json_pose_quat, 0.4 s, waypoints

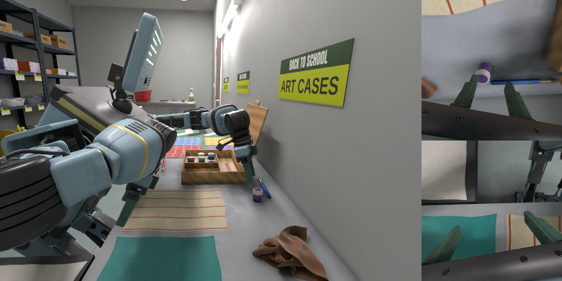R 264 -285 90, -43 -14 -89, -29 96 -1, 110. L 628 -35 87, 28 -7 -96, 27 96 1, 47. Base. Camera 502 -790 398, -3 97 -23, 100 3 2
{"right": {"position": [0.264, -0.285, 0.090], "rotation": [0.229, 0.144, -0.962, 0.040], "gripper": 0.110}, "left": {"position": [0.628, -0.035, 0.087], "rotation": [0.147, 0.136, 0.980, -0.017], "gripper": 0.047}, "base": [0.000, 0.000, 0.000]}

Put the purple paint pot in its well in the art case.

{"right": {"rotation": [0.229, 0.143, -0.962, 0.039]}, "left": {"position": [0.651, -0.061, 0.079], "rotation": [0.146, 0.150, 0.978, -0.019]}}
